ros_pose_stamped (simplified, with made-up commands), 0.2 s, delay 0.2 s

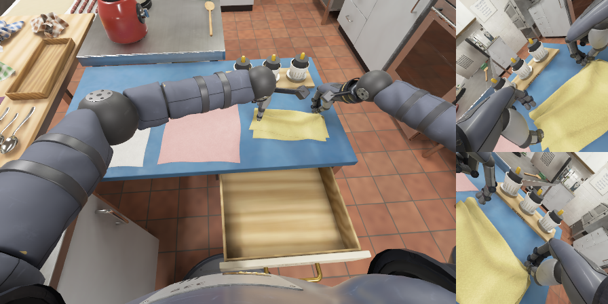R 598 -356 882, 2 0 -100, 99 17 2, 0, tips 17 50 121, 24 55 125, 7 49 123, -10 43 56, -22 42 51. L 595 -155 910, 2 0 -100, -96 28 -2, 48, tips 15 -15 125, 23 -78 126, 6 -79 126, -10 -40 66, -21 -39 59. Base. Head -5 58. Camera 119 -7 1430, 53 -5 -85, -9 -100 0
right_pose: {position: {x: 0.5981, y: -0.3561, z: 0.8821}, orientation: {x: 0.645, y: 0.765, z: 0.007, w: 0.005}}
right_gripper: {position: 0.0000}
right_thumb: {thumb_x: 0.0172, thumb_y: 0.0501, thumb_z: 0.1208}
right_index: {index_x: 0.0245, index_y: 0.0551, index_z: 0.1252}
right_middle: {middle_x: 0.0066, middle_y: 0.0492, middle_z: 0.1227}
right_ring: {ring_x: -0.0101, ring_y: 0.0426, ring_z: 0.0559}
right_little: {little_x: -0.0219, little_y: 0.0420, little_z: 0.0512}
left_pose: {position: {x: 0.5946, y: -0.1546, z: 0.9104}, orientation: {x: -0.600, y: 0.800, z: -0.006, w: 0.006}}
left_gripper: {position: 0.0482}
left_thumb: {thumb_x: 0.0148, thumb_y: -0.0152, thumb_z: 0.1246}
left_index: {index_x: 0.0235, index_y: -0.0781, index_z: 0.1258}
left_middle: {middle_x: 0.0064, middle_y: -0.0787, middle_z: 0.1257}
left_ring: {ring_x: -0.0097, ring_y: -0.0402, ring_z: 0.0661}
left_little: {little_x: -0.0209, little_y: -0.0394, little_z: 0.0592}
base: {forward: 0.0000, left: 0.0000, turn_left: 0.000}
head: {pan: -0.088, tilt: 1.011}

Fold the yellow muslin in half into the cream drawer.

right_pose: {position: {x: 0.5983, y: -0.3560, z: 0.8821}, orientation: {x: 0.644, y: 0.765, z: 0.007, w: 0.005}}
right_thumb: {thumb_x: 0.0186, thumb_y: 0.0654, thumb_z: 0.1125}
right_index: {index_x: 0.0207, index_y: 0.0417, index_z: 0.1194}
right_middle: {middle_x: 0.0052, middle_y: 0.0427, middle_z: 0.1191}
right_ring: {ring_x: -0.0103, ring_y: 0.0429, ring_z: 0.0556}
right_little: {little_x: -0.0213, little_y: 0.0416, little_z: 0.0514}
left_pose: {position: {x: 0.5844, y: -0.1527, z: 0.9175}, orientation: {x: -0.499, y: 0.867, z: -0.007, w: 0.005}}
left_thumb: {thumb_x: 0.0147, thumb_y: -0.0149, thumb_z: 0.1245}
left_index: {index_x: 0.0238, index_y: -0.0781, index_z: 0.1258}
left_middle: {middle_x: 0.0064, middle_y: -0.0792, middle_z: 0.1257}
left_little: {little_x: -0.0206, little_y: -0.0394, little_z: 0.0593}
base: {forward: -0.0001, left: 0.0000, turn_left: 0.000}
